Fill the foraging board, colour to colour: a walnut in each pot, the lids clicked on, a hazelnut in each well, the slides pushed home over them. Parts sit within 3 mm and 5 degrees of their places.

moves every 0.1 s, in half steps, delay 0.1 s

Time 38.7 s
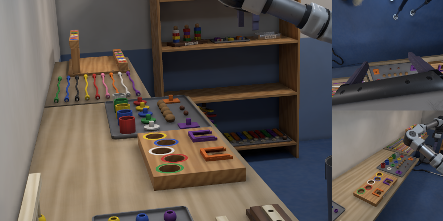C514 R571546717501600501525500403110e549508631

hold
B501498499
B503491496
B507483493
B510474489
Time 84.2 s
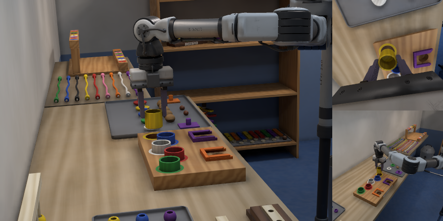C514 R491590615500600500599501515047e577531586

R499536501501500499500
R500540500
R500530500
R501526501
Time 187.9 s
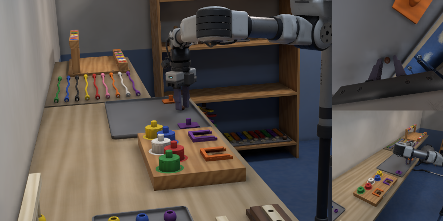C514 R513610710500600500564500577030e534531623

hold
R500500500500500500480
hold
hold
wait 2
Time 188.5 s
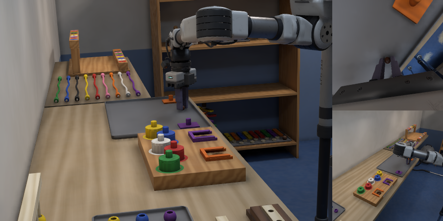C514 R513610710500600500564500577016e534531623

hold
R499486499500502500495
R500464497500504500504
R503448476500510500500
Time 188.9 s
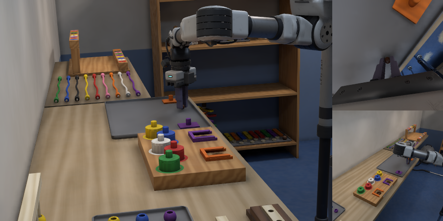C514 R513607709500600500565500576015e535529623

R506448444500516500500
R510460416499518499500
R512476399499518499500
R512486396499520499500
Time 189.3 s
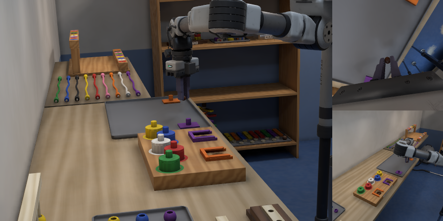C514 R515598693500600500574500568015e546525609

R511490395500520500500e581506420
R513490394500520500500
R513490394499518499500
R512490396499518499500
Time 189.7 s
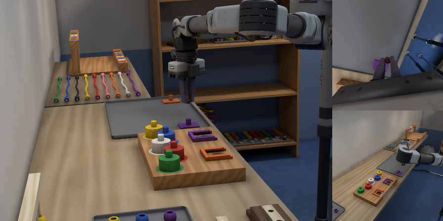C514 R518596671500600500583500556015e564525594

R512492396499520499500
R512492393499520499500
R512492393500520500500
R512492396500520500500
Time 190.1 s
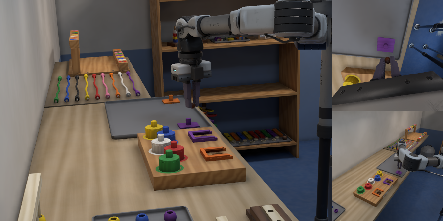C514 R520594648500600500590500544015e584526584

R512492396499520499500
R513492394499518499500
R512494393500518500500
R512496396500520500500
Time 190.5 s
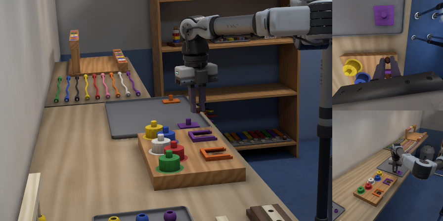C514 R523592626500600500595500531015e601528580

R511500400499520499500
R510508416499518499500e542520495
R506520439500516500500
R504534466500512500500
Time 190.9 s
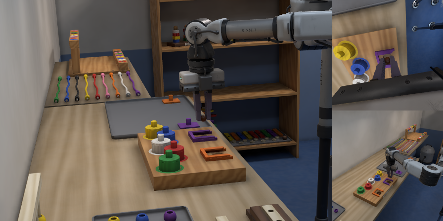C514 R525594608500600500598500518015e610532579

R502544486
R500542497
R499534501
R499522501
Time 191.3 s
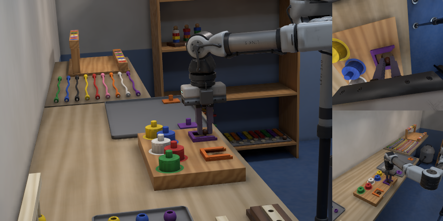C514 R525602606500600500599500515015e611536578

hold
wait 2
R501500501500500500515
hold
R500500500
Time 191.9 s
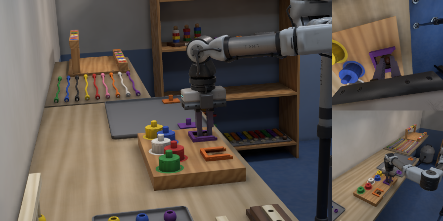C514 R525604607500600500599500515015e611536578

hold
hold
hold
hold
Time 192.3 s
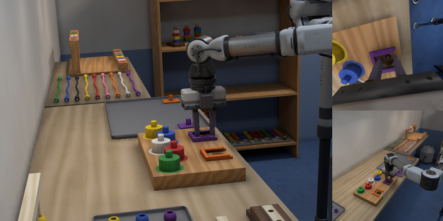C514 R525604607500600500599500515030e610536578

hold
hold
hold
hold
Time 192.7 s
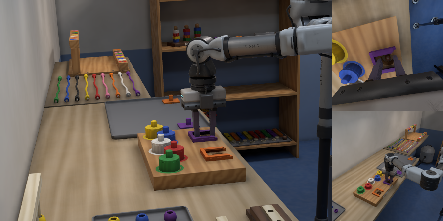C514 R525604607500600500599500515030e610536578

hold
hold
R500476500
R499454507
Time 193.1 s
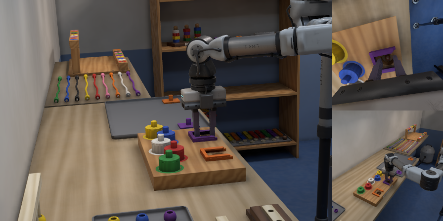C514 R525602607500600500599500515030e611536578

R495450536
R489460567
R484478587
R485494596
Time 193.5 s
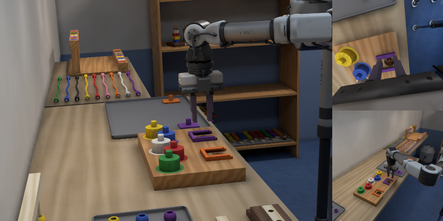C514 R523593619500600500599500515030e604530579

R485504599
R483508597
R483510597
R485510596
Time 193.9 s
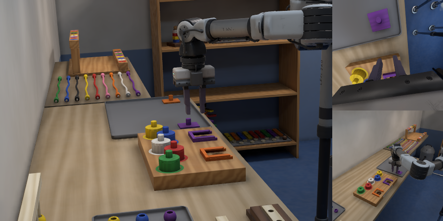C514 R519595639500600500599500515030e589529582

R486514594
R487518587
R490524566
R493526542
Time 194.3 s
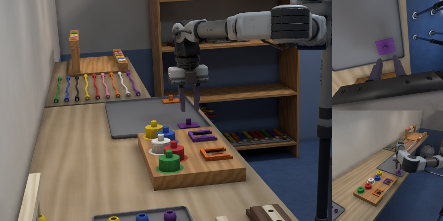C514 R517599657501600500599499515030e574530588

R496518520
hold
hold
hold
hold
